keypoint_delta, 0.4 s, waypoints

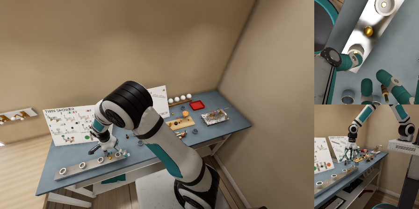R -299 786 340, 0 100 0, 11 0 99, 30, tips 0 -23 146, 112 -36 130, 14 19 147, -13 19 146, -111 -36 131. Base. Camera 910, 0 72 69, 100 0 0

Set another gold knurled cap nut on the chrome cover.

R613499601501498492493500502t500499500i501500499m500500499r499500500l498499498 B500500500
